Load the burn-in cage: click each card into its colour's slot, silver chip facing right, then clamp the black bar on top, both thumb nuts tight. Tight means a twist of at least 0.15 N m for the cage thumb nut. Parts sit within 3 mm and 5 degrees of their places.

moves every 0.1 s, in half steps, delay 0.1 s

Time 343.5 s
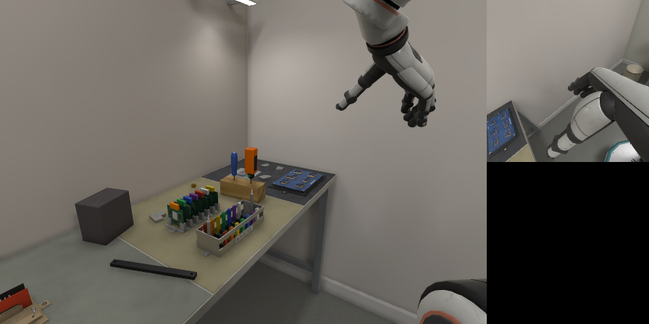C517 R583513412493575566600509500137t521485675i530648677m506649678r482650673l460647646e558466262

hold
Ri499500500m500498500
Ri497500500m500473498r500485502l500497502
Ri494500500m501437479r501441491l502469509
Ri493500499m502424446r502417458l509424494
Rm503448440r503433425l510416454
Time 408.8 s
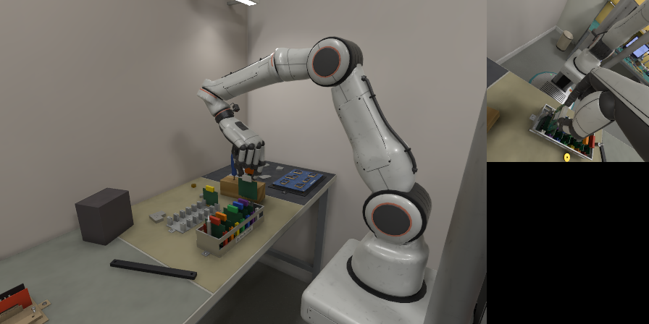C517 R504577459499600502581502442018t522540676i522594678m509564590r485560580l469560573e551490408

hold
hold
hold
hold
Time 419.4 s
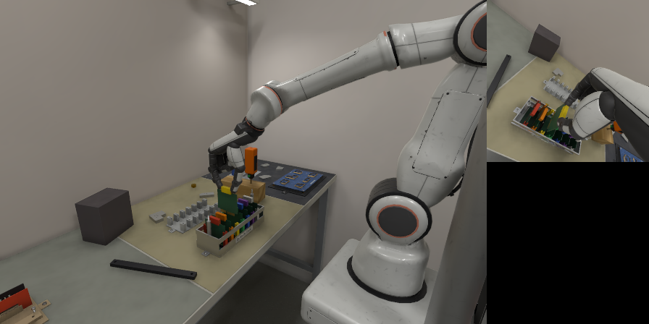C517 R487577434500600501419499558018t522540676i521594678m509564589r486561580l469559572e602480370

hold
R503500500
hold
hold
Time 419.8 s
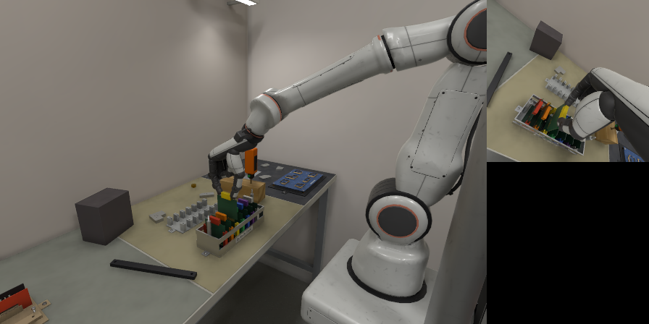C517 R487579434500600501419499558018t522540676i521594678m509564589r486561580l469559572e602480370

hold
hold
R500498503
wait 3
R501512498
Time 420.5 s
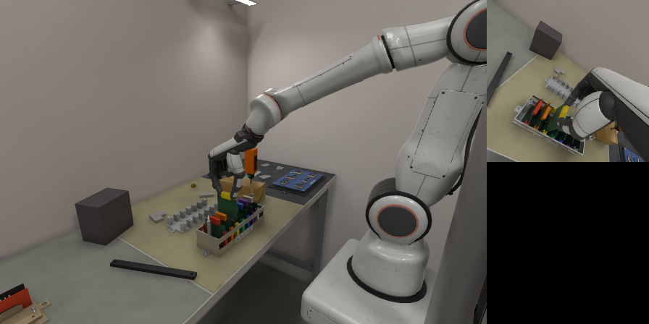C517 R487579435500600501419499558018t522540676i521594678m509564589r486561580l469559572e601479370

R501522498500498503500
R503528500
R502528501
R502538501
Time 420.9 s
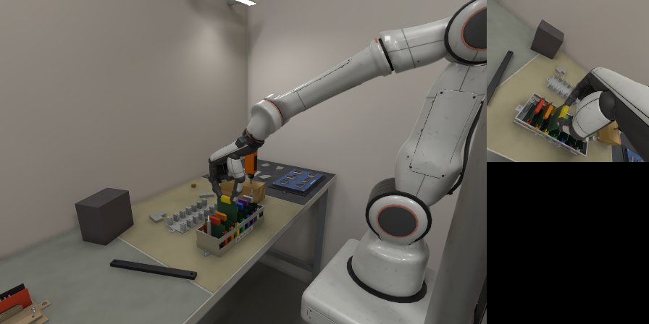C517 R487584434499600501418498557018t522540676i521594678m509564589r486561580l469559572e600479371

R503542500
R503538500
R501528498t500509498i501490498
R500514500t500503499i500496499
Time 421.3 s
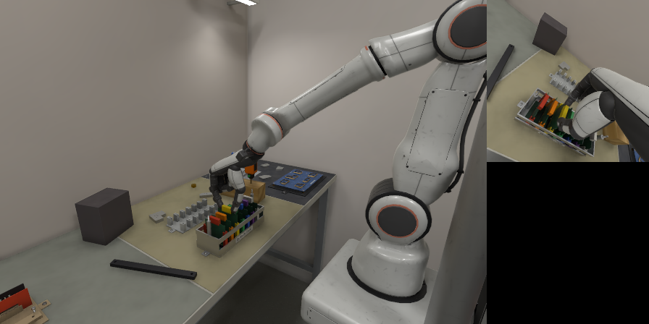C517 R487592434499600501418498557018t522540676i521594678m509564589r486561580l469559572e596478373

R503504500t500499500i500501500
Rt500499500
Rt500498500i500502500
Rt500497500i500502500
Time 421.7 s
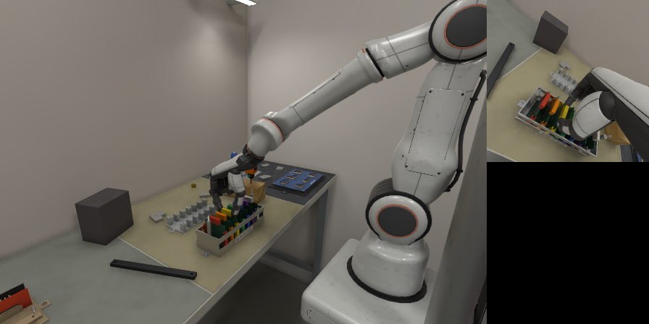C517 R487593434498600501418498557020t522539676i521597678m509564589r486561580l469559572e596478373

Rt500497500i500503500
hold
Rt500497500i500501500m500498507r500498506l500499502
Rm500497510r500498505l501497508
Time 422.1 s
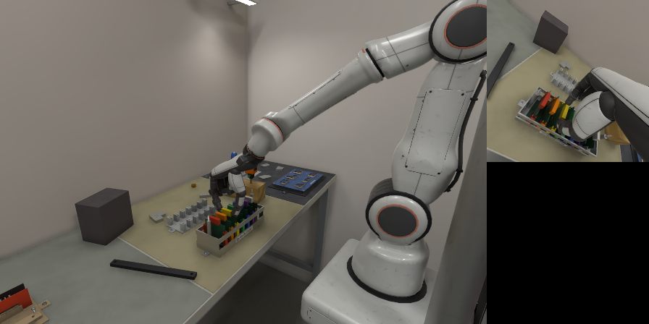C517 R487593434499600501418498557025t521536676i521600678m509564589r486560580l469559572e596478373

R499496502m500498510r500496506l501498505
R499484502m499500504r500499507l501498508
R496472505m499500503l501499506
R484472513m500500503r500501505
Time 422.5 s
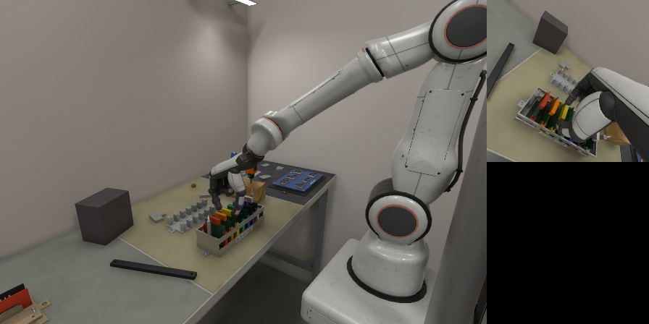C517 R487591434498600501418498557026t521534676i521600678m509561600r486557590l470556581e597479373

R473482520m500500503r500500503l500500502
R472496521m500500503
R478504518m500501503
R485508511
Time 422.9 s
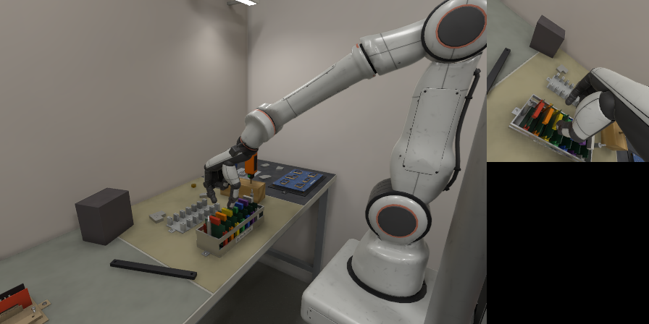C517 R482589438499600501418499557026t521534676i521600678m509560603r486557593l470556584e591478376

R495514503
R500526500
R503534500
R506536499t500500501
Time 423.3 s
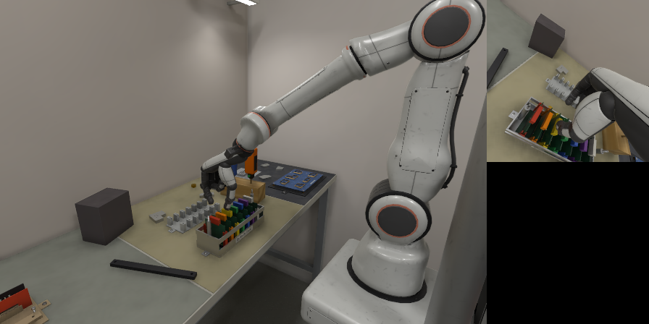C517 R480590439499600501418499557027t521532676i521600678m509561605r486557593l470556584e588477378

R506536499
Rt502500502
hold
R509532502
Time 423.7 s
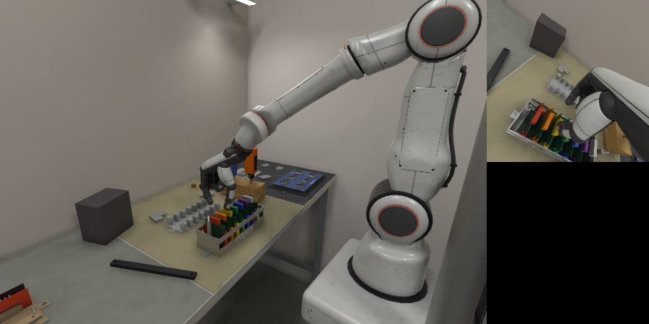C517 R480590439500600499418500557027t519533676i521600678m509561605r486557593l470556584e588478378

R509520502t504500501
R507502504
R506476502t504498501
R504452501
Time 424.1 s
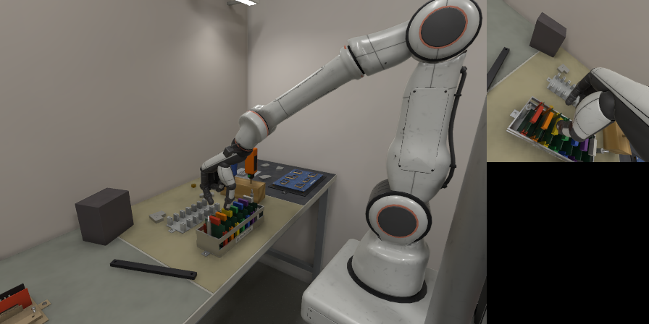C517 R480590439500600499418501557026t522534677i521600678m509561605r486557593l470556584e590478377

R502446501t499500500
R502462501
R500480500
Rt499500499
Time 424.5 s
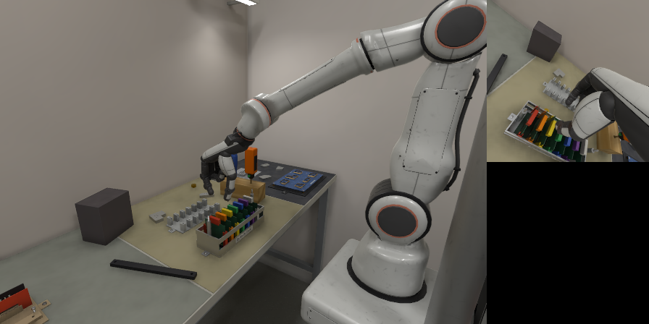C517 R480580439498600501418498557027t522533677i521600678m509561605r486557593l470556584e594478374

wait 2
Ri500500501
Rt500495502i500507502
Rt499481503i499522502
Rt500466501i500532500
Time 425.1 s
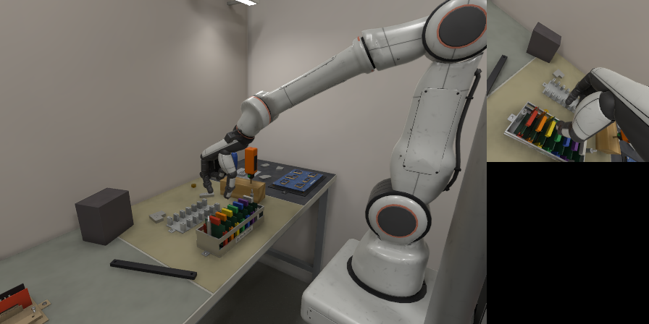C517 R480580439499600501418498557034t521529678i521606680m509561605r486557593l470556584e594478374

Rt500462497i500537496
Rt501472496i501525496
hold
hold
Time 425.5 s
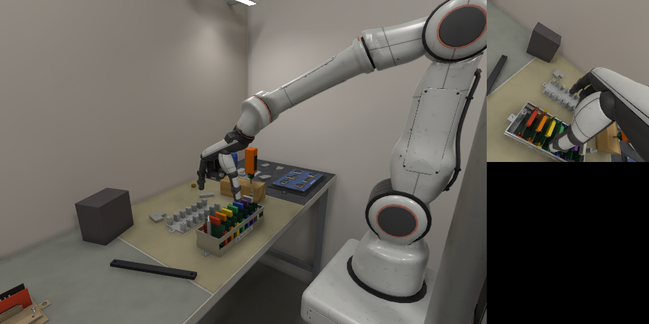C517 R480580439499600501418498557097t521487676i521648676m509562605r486557593l470556584e594478374

hold
R495498493501506506500t500507501i500498501
R487496484501514511500t500513502i500492502
R485492477504518514500t500515501i500489502
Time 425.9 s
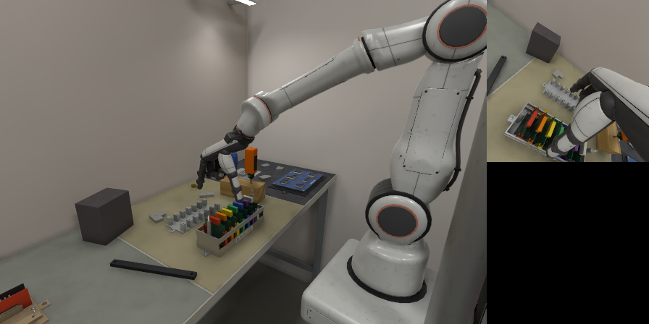C517 R479580438496600501420496560093t522489676i521646677m509562605r486557593l470556584e595478374

R483492476504518514500t500512500i500489501
R482494475503518515500t500510500i500489500
R482494475503518515500t499511500i500490500
R482492475503518515500t500512500i500490500
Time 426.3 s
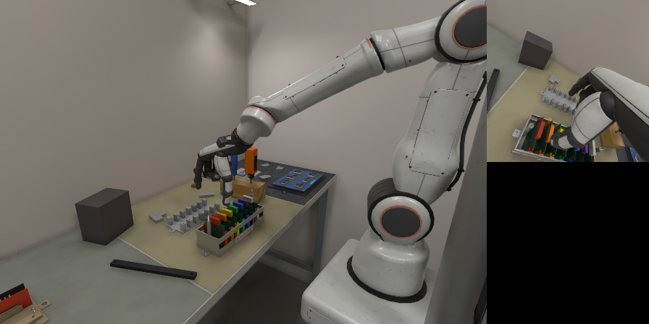C517 R475579433485599505430486570069t522506677i522630678m509562605r486557593l470556584e599479374

R479492472502520517500t500510500i500490500
R476494470502522517500t500508499i500490500
R471492469500524516500t500508494i500490498
R470492470497524513500t500509487i500489490
